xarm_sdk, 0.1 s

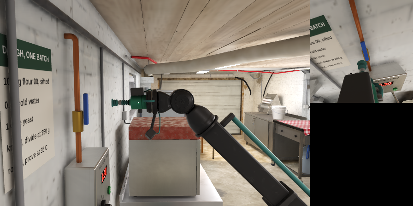R 87 919 1654, 2 100 -3, 100 -2 -2, 40. Camera -608 809 1713, 100 -1 -9, -1 -100 0
arm.set_servo_cartesian([87.3, 919.0, 1653.6, -140.5, -88.0, 49.1])
arm.set_gripper_position(850)

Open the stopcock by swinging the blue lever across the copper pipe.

arm.set_servo_cartesian([74.4, 928.4, 1662.1, -111.7, -89.7, 21.9])
